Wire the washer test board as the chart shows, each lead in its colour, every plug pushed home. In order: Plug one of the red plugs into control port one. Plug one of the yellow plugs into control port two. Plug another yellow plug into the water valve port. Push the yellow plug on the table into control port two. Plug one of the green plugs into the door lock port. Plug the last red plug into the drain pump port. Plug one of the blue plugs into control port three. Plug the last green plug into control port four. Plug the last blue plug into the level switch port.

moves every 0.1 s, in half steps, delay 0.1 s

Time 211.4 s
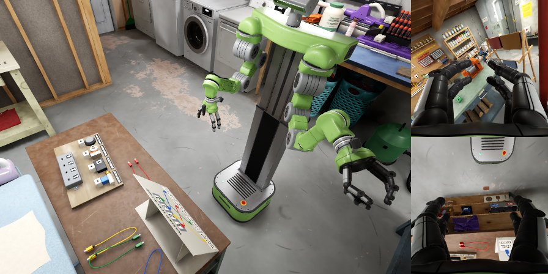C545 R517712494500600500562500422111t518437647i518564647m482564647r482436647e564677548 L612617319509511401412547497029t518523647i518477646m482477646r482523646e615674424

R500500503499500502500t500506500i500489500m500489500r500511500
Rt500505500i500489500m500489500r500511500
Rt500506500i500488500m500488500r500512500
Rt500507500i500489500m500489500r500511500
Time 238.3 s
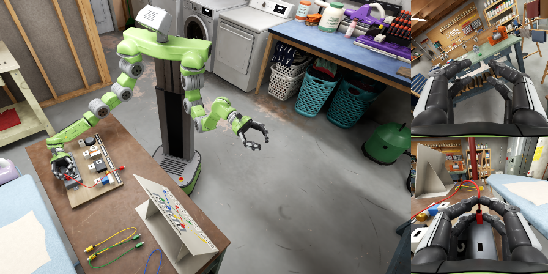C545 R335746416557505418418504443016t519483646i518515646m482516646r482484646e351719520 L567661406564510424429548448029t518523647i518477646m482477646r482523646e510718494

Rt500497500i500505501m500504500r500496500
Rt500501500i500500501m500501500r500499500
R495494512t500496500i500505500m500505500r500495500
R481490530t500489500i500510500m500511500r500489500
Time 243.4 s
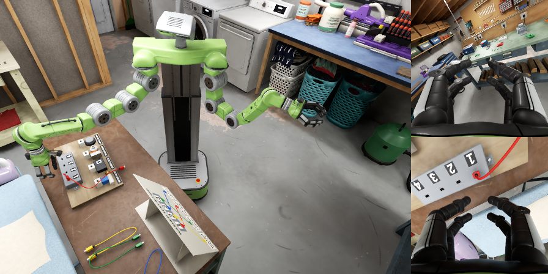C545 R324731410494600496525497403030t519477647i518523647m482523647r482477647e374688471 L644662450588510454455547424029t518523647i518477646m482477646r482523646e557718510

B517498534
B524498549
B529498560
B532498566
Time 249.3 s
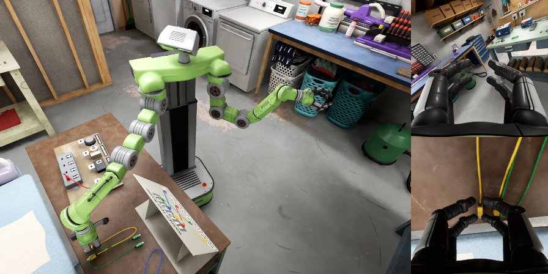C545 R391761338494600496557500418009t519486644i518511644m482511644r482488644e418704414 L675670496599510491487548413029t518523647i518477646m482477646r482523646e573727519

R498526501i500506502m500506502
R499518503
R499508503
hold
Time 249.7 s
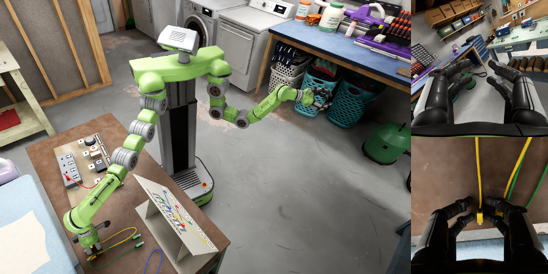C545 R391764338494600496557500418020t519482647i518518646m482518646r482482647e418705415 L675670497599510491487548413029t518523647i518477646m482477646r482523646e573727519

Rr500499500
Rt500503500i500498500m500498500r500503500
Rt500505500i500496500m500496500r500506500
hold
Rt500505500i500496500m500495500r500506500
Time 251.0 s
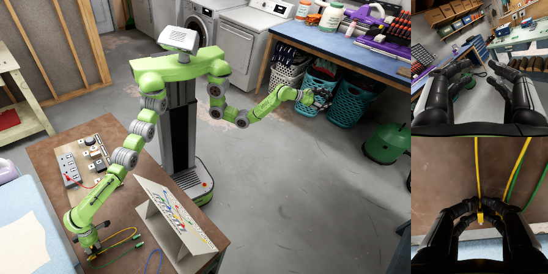C545 R391763338494600496557500418001t519493648i518510647m482515647r482488647e418705414 L676670497599510491487548413029t518523647i518477646m482477646r482523646e573727519

Ri500495499
Rt500515492i500480490m500481492r500517492
Rt500527484i500464477m500465481r500533481
Rt500535475i500454464m500456469r500542469
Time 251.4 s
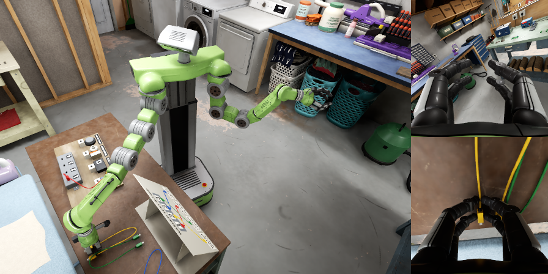C545 R391763338494600496557500418000t519494648i518509648m482513646r482490646e418705414 L676670497599510491487548413029t518523647i518477646m482477646r482523646e573727519

Ri500455465m500458470r500541470
R502496504t499531478i500459468
R502488504r500541471
R501476502
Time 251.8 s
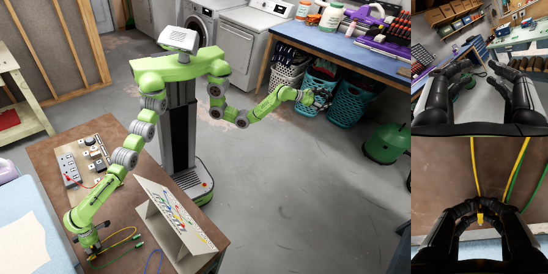C545 R391763338494600496557500418000t519496647i518506646m482512646r482491645e418705415 L675670496599510491487548413029t518523647i518477646m482477646r482523646e573727519

R501464502
R502460504
R502462506
R502470504
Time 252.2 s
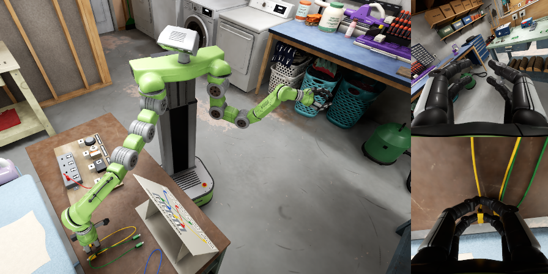C545 R391756338494600495557500418000t519496647i518506646m482512646r482491645e418703414 L675670496599510491487548413029t518523647i518477646m482477646r482523646e573727519

R502478504 L501500502
R502488504
hold
hold
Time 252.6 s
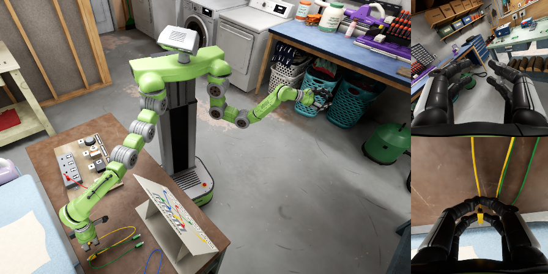C545 R392753338494600496557500418000t519496647i518506646m482512646r482491645e418701414 L675670496599510491487548413029t518523647i518477646m482477646r482523646e573727519

hold
hold
hold
hold
hold
Rt500532477
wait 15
R495482513498504496500
R488466529498508490500
R478464550495516478500e468520528
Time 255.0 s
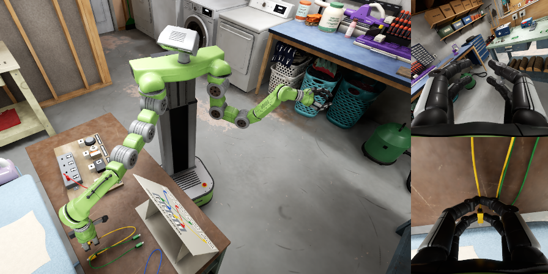C545 R391750340496600495556498417000t519496647i518506646m482512646r482491645e417702416 L676670496599510491487548413029t518523647i518477646m482477646r482523646e573727519

R468470570492524466500
R461476579493530457500
R461476579493534451500
R463478574491536447500
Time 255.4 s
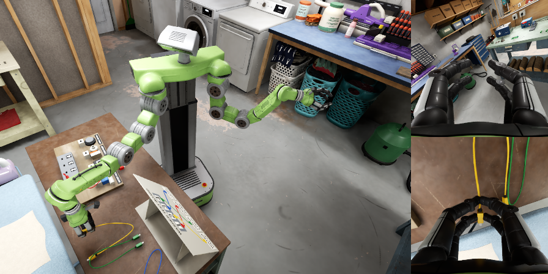C545 R385744354519597488536481409000t519496647i518506646m482512646r482491645e406706429 L675670496599510491487548413029t518523647i518477646m482477646r482523646e573727519

R466480570489536448500
R466480568489534448500
R466482568491534447500
R466482568491536447500
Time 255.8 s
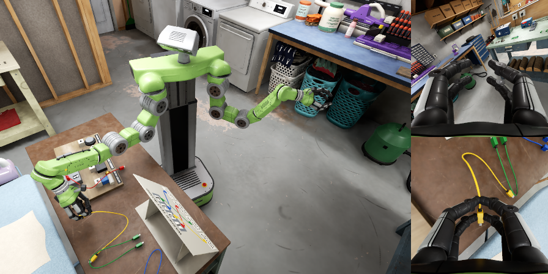C545 R378740368548583471501466406000t519496647i518506646m482512646r482491645e397705444 L675670496599510491487548413029t518523647i518477646m482477646r482523646e573727519

R464482569489536448500e474516567
R463482574490534450500e478528568
R461482579490534450500e485530567
R463482578490532454500e490526565
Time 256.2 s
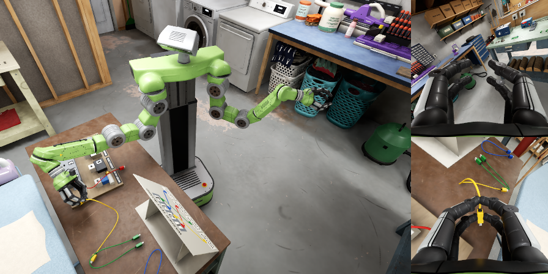C545 R371735382564559451464466413000t519496647i518506646m482512646r482491645e393711459 L675670496599510491487548413029t518523647i518477646m482477646r482523646e573727519

R464484576492526460500e493524557
R472488564494518470500e494520542
R482490544497510482500
R490494524499504492500
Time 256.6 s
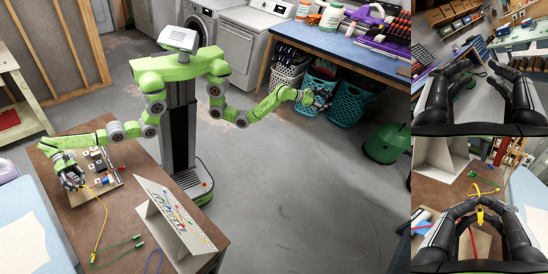C545 R364732396566539436442473423000t519496647i518506646m482512646r482491645e392714469 L675670497599510491487548413029t518523647i518477646m482477646r482523646e573727519

hold
hold
hold
hold
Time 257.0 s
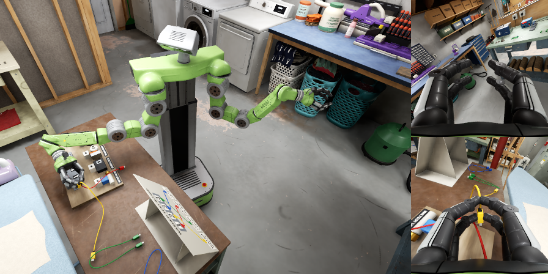C545 R363732397566538435440475424000t519496647i518506646m482512646r482491645e391714469 L675670496599510491487548413029t518523647i518477646m482477646r482523646e573727519

hold
L502498504
L501492502
R501500502e503496501 L499484503e500486500
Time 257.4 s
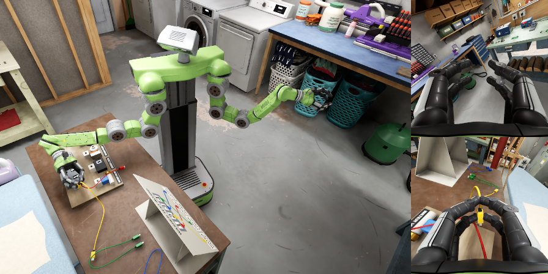C545 R363732397566538435440475424000t519496647i518506646m482512646r482491645e391714469 L676670496599510491487548413029t518523647i518477646m482477646r482523646e574726519

Re503490501 L499478503e498476501
Re503486501 L502472504e498470501
Re503486501 L502466504e500466500
Re503486501 L500462504e502466499
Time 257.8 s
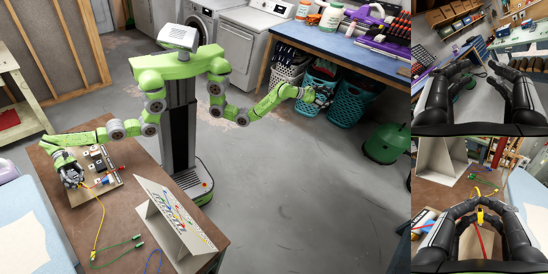C545 R363732397566538435440475424000t519496647i518506646m482512646r482491645e392711469 L676663496599510491487548413029t518523647i518477646m482477646r482523646e573720519

Re503488501 L499466503e503470497
Re503490501 L501476502e501476497
Re503490501 L502480504e500480500
Re503490501 L502482504e500482500
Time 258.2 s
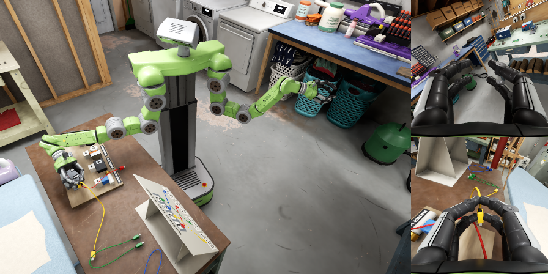C545 R363732397566538435440475424000t519496647i518506646m482512646r482491645e392709469 L675658496599510491487548413029t518523647i518477646m482477646r482523646e574714519

Re503492501 L500484504e499484498
Re503494501 L499488503e499488498
R501496502e503496501 L501490502e499490498
Re503496501 L501492502e500492500
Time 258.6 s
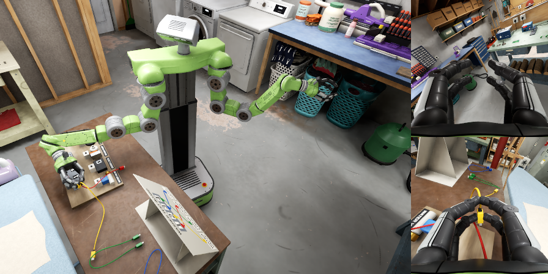C545 R363732397566538435440475424000t519496647i518506646m482512646r482491645e392707469 L675654496599510491487548413029t518523647i518477646m482477646r482523646e574711519

Re501496502 L502492504e500494500
Re501496502 Le500494500
Re501496502 L500494504e500494500
Le496494502
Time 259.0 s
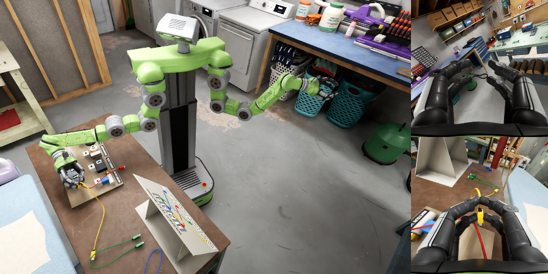C545 R363732397566538435440475424000t519496647i518506646m482512646r482491645e392706469 L676653496599510491487548413029t518523647i518477646m482477646r482523646e574710519

hold
hold
hold
L501498502
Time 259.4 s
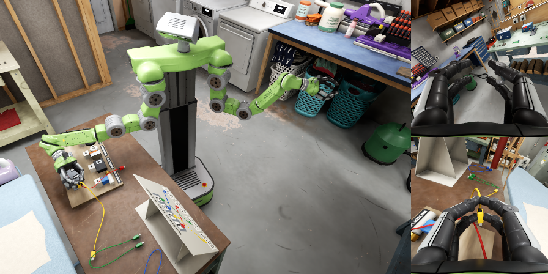C545 R363732397566538435440475424000t519496647i518506646m482512646r482491645e392706469 L675653496599510491487548413029t518523647i518477646m482477646r482523646e573710519

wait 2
R504498498 B500500499
R508498494 B499500497
R512498488500498500500 B497500495
R515498485500496500500 B496501493
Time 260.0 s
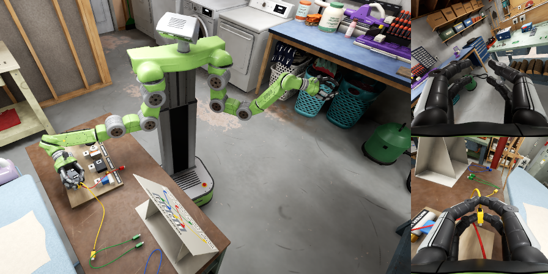C545 R363732397566538435440475424000t519496647i518506646m482512646r482491645e392706470 L675653495599510490486548413029t518523647i518477646m482477646r482523646e573710519

R520498481499496498500 B495501491
R526498476497496499500 B494501488
R530498469498494501500 B494500486
R533498465500494500500 B493501485
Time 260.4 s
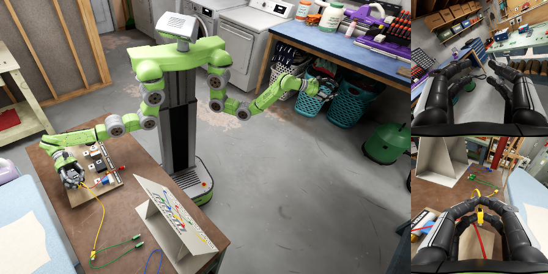C545 R363732397566537435440475424000t519496647i518506646m482512646r482491645e390707472 L673653492599510487484548414029t518523647i518477646m482477646r482523646e572710518

R537498461500494500500 B492501484
R542498458500494500500 B491501482
R545496455500492500500 B491501480
R545498452500492500500 B490501480
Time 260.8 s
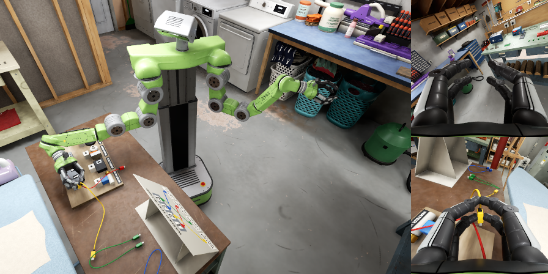C545 R363732397566538435440475424000t519496647i518506646m482512646r482491645e389708475 L669653485598510482479548415029t518523647i518477646m482477646r482523646e570710516

R548498450498492501500 B489501479
R551498447498492501500 B489502477
R552498447500492500500 B489502477
R553496445500490500500 B489501477
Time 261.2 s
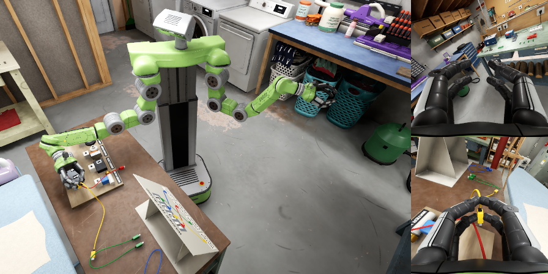C545 R363732397566538435440475424000t519496647i518506646m482512646r482491645e387709479 L664652476596510475474548416029t518523647i518477646m482477646r482523646e567710514

R553498446500490500500 B489501476
R552500445499492498500 B489502476
R554498444498492501500 B488502476
R555496446498492501500 B488501477
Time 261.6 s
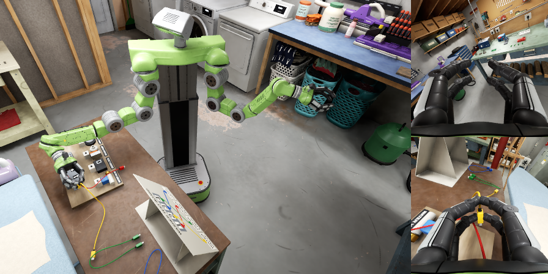C545 R363732397567538436440475424000t519497647i518506646m482512646r482491645e384709483 L658652467594510469468548418029t518523647i518477646m482477646r482523646e563710513

R552496449500492500500 B489501477
R550498450500492500500 B490501478
R547500450500492500500 L501500502 B490501479
R545498451500492500500 B490501480
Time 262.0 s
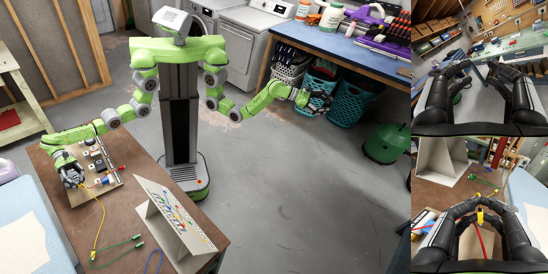C545 R363732397567538436440475424000t519497647i518506646m482512646r482491645e381708487 L651653459592510461462548421029t518523647i518477646m482477646r482523646e560710511

R542496457500494500500 B491502481
R539496463498494501500 B492501483
R536498465499494501500 B492501484
R531500466500496500500 B493501486
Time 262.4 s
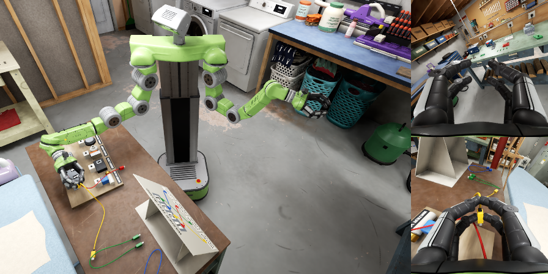C545 R363731397566538436441474424000t519497647i518506646m482512646r482491645e379707489 L646653454590510457458548423029t518523647i518477646m482477646r482523646e558710510

R526498473499496499500 B494501488
R523496478500496500500 B495500490
R519498482 B496500492
R513498487500498500500 B497500494
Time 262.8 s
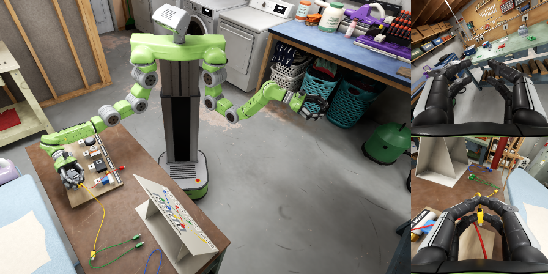C545 R363731397566538435440475424000t519497647i518506646m482512646r482491645e378706491 L642653450588510454455548424029t518523647i518477646m482477646r482523646e556710510

R510498493 B498501496
R506496497 B499501498
R507498499 B500500498
R510498496 B500498497
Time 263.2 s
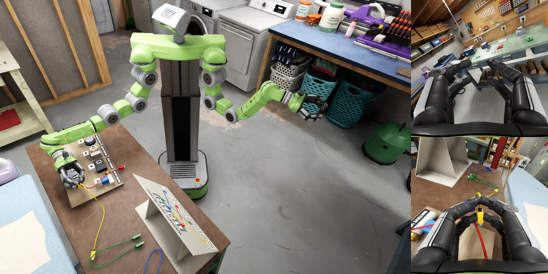C545 R363731398566538435440475424000t519497647i518506646m482512646r482491645e378705491 L641653449588510453454548425029t518523647i518477646m482477646r482523646e556710510

R515500493500498500500 B499498496
R520498488500496500500 B498497494
R527498487500496500500 B498496491
R535498484497496500500 B498495489
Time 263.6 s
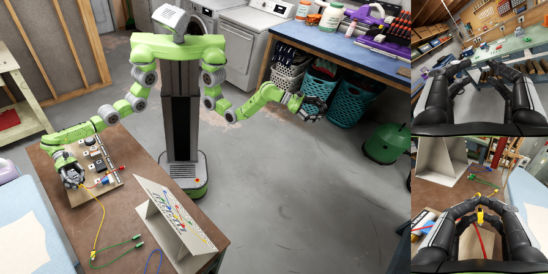C545 R363731397566538435440475424000t519497647i518506646m482512646r482491645e377706492 L638653446587510451453548426029t518523647i518477646m482477646r482523646e554710509

R542498479499494499500 B498494487
R547498473500494500500 B497494486
R551498471500494500500 B496493484
R558498471500492500500 B496492482
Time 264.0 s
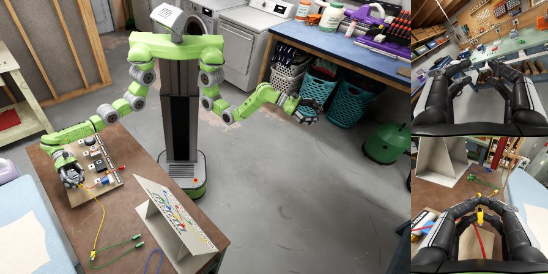C545 R364732397566538435440475424000t519497647i518506646m482512646r482491645e375706494 L631653441585510448450548428029t518523647i518477646m482477646r482523646e549710506

R562496469500492500500 B496491481
R564498468500492500500 B496491480
R569500463500492500500 B496491479
R571500462500492500500 B496491478
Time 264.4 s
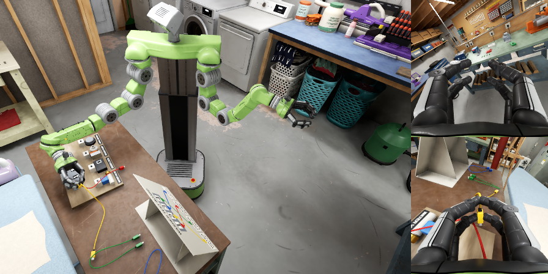C545 R364732397567538436440475424000t519497647i518506646m482512646r482491645e372706496 L620653433582510443446548431029t518523647i518477646m482477646r482523646e541710503

R573496460497492500500 B495490477
R574496460497490500500 B495489476
R574498462500490500500 B495489476
R576498460500492500500 B495490476
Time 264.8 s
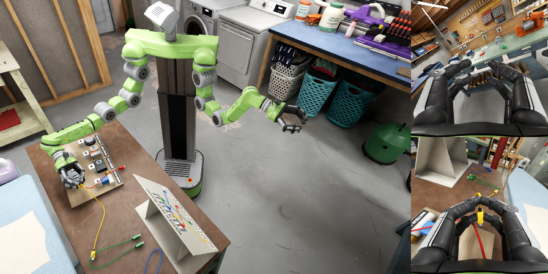C545 R364731397567537436441474424000t519497647i518506646m482512646r482491645e368706499 L606653425577510438441548435029t518523647i518477646m482477646r482523646e532710500

R575498458500492500500 B495490477
R577498461500490500500 B495490477
R575498461500490500500 B495490477
R570500464500492500500 B495490477
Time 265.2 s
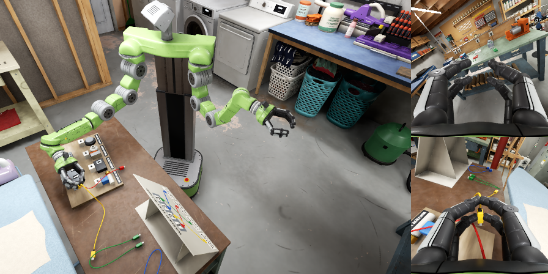C545 R364731397567538436441475424000t519497647i518506646m482512646r482491645e365704501 L592653417573510432437548439029t518523647i518477646m482477646r482523646e523710498

R565496465498492499500 B495490479
R564498466500492500500 B496491480
R561498469500494500500 B496492481
R557498470500494500500 B496492482
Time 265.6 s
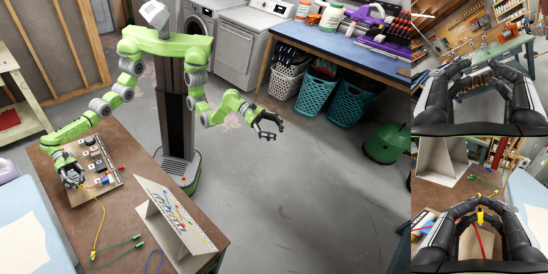C545 R364731397567538436441475424000t519497647i518506646m482512646r482491645e362702503 L578652412568510428433548443029t518523647i518477646m482477646r482523646e515710496

R551498473500494500500 B497493484
R545496479499494502500 B498494486
R539498480499496502500 B497495488
R534498482500496500500 B497495490
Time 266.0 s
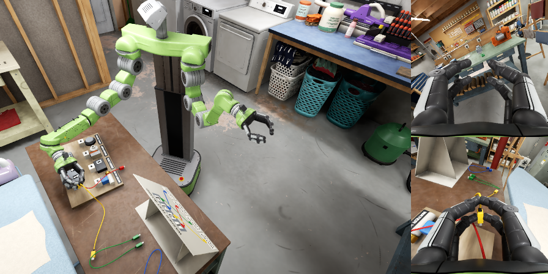C545 R364732397567538436441475424000t519497647i518506646m482512646r482491645e360700504 L568653408565510424430548447029t518523647i518477646m482477646r482523646e510710496

R527498488 B498496491
R520496493498498499500 B499497493
R512500496 B499498496
R507498499 B500499498
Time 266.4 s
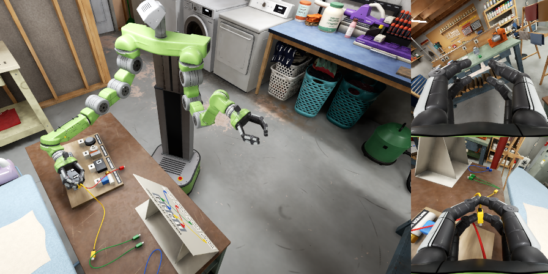C545 R363732397567537435440475424000t519497647i518506646m482512646r482491645e359699505 L563653407563510423429548448029t518523647i518477646m482477646r482523646e507710495

hold
hold
R501496503
hold
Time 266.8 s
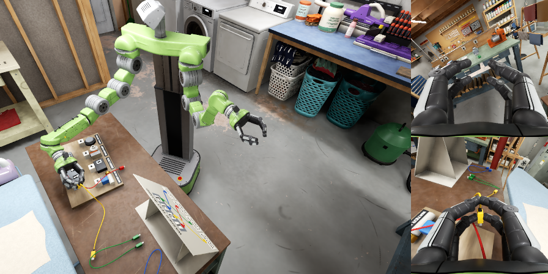C545 R363732397566537435440475424000t519497647i518506646m482512646r482491645e359699505 L562653406563510423429548449029t518523647i518477646m482477646r482523646e507710495

hold
hold
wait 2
E507500
E529499
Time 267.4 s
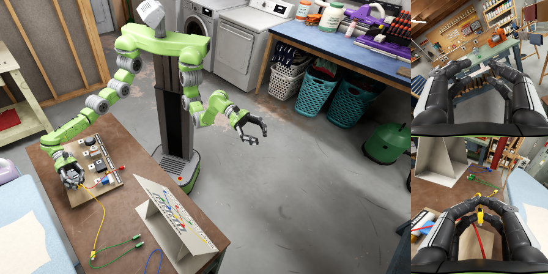C545 R363731397566537435440475424000t519497647i518506646m482512646r482491645e359699505 L562653406563510423429548449029t518523647i518477646m482477646r482523646e507710495

E562498
E593496
E610496
E608496
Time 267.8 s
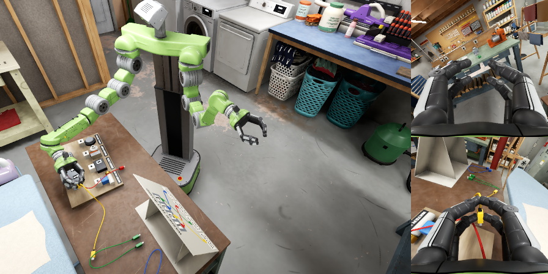C545 R363731397566537435440475424000t519497647i518506646m482512646r482491645e359699505 L562653406563510423429548449029t518523647i518477646m482477646r482523646e507710495

E587497
E553498
hold
hold
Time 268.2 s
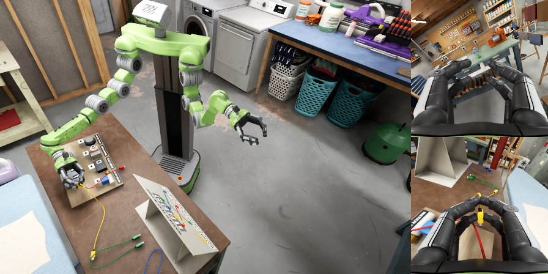C545 R363731397566537435440475424000t519497647i518506646m482512646r482491645e359699505 L562653406563510423429548449029t518523647i518477646m482477646r482523646e507710495

hold
hold
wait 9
R493476511
R484450519
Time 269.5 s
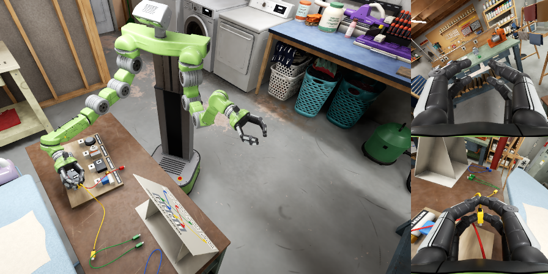C545 R363730397566537435440475424000t519497647i518506646m482512646r482491645e359699506 L562653406563510423429548449029t518523647i518477646m482477646r482523646e507710495

R473430528
R461420540
R442424558
R422444573502500496500
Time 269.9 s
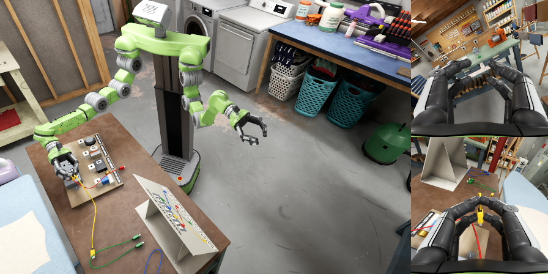C545 R356716404566537435440474424000t519497647i518506646m482512646r482491645e355696511 L562653406563510423429548448029t518523647i518477646m482477646r482523646e507710495

R410484580502508485500
R409528581500516472500
R421570571495524461500
R439596558491530454500
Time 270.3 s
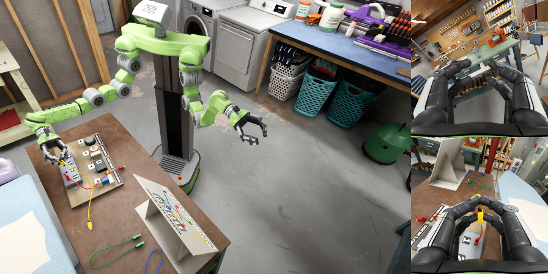C545 R337715420564528429430484430000t519497647i518506646m482512646r482491645e349702523 L562653406563510423429548449029t518523647i518477646m482477646r482523646e507710495

R458604542489530458500
R472596531489524470500
R487574517491514485500
R495552508496508493500
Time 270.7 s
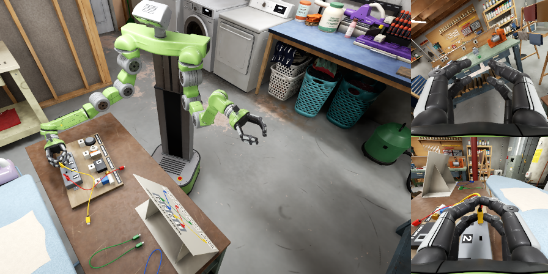C545 R328736427554507416416500446000t519497647i518506646m482512646r482491645e351716530 L562653406563510423429548449029t518523647i518477646m482477646r482523646e507710495

R499526503
hold
hold
hold
